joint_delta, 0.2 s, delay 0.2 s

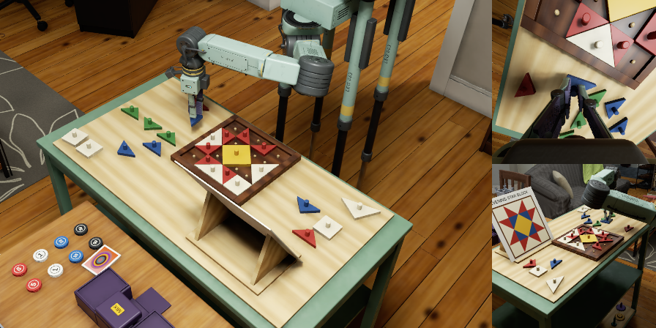R joints -49 109 79 123 69 88 -14, 597 -111 916, 1 0 -100, 88 47 1, 11. Torso joints 620. Base. Camera 1541 945 2038, -54 -48 -69, -68 73 3

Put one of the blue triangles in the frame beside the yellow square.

R346477436534475553630496 B500500500
